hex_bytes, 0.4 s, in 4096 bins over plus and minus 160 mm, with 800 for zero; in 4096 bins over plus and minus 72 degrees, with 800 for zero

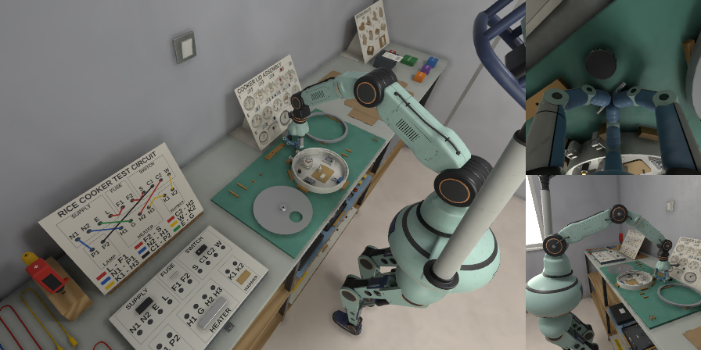R 189 956 1055, 0 100 -1, 99 0 -17, 3, tips 0 -13 132, 7 4 132, -6 3 132. Base. Camera 967, 3 74 67, 100 -4 0

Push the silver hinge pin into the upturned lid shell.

8028027E1800800800FFF800800800800800800800800800800800800
